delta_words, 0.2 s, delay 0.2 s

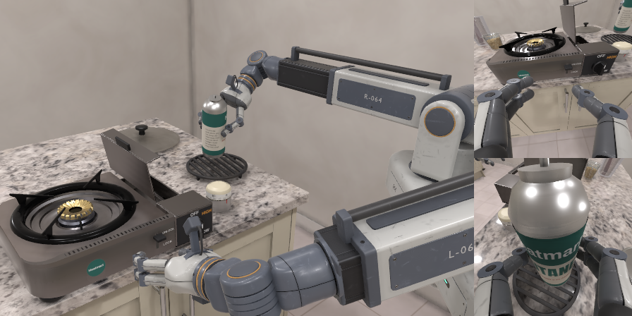R -55 398 1129, -53 59 -61, -82 -17 55, 57, tips 0 -37 145, 12 36 146, -12 38 146. L -112 447 597, -56 36 75, 82 13 55, 59, tips 0 39 146, 12 -38 146, -12 -38 147. Camera 1457, 1 40 92, 100 -2 0

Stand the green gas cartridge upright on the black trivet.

R right 8 down 10 away 13 tipnear 14 cw 10 tipright 1 close 15t500537487i500469491m500469492 L right 0 open 1t500500500i500500500m500500500
